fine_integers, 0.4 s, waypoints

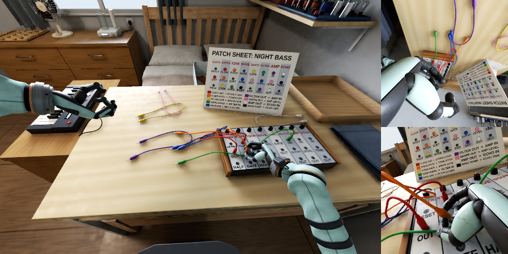R 455 -222 863, 38 78 -50, 88 -47 -5, 0, tips 10 30 89, 17 47 92, 6 38 52. L 500 194 1092, 78 -62 2, 37 50 78, 12, tips 15 -22 90, 14 -57 92, 6 -37 62. Base. Head -3 38. Camera 172 -4 1318, 67 -4 -74, -5 -100 1
45453,-22231,86317,-20089,-11723,-11159,0,1006,3006,8913,1686,4651,9184,551,3812,5227,49999,19367,109245,10964,10946,1810,1237,1480,-2214,9029,1430,-5720,9151,559,-3702,6179,0,0,0,-466,6554

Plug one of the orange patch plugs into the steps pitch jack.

45429,-22304,85883,-20090,-11723,-11160,0,1288,3868,8541,1736,3829,8698,553,3736,5284,49994,19353,109250,10967,10947,1812,1209,1541,-2177,9067,1470,-5789,9148,560,-3690,6137,1,13,3,-449,6553
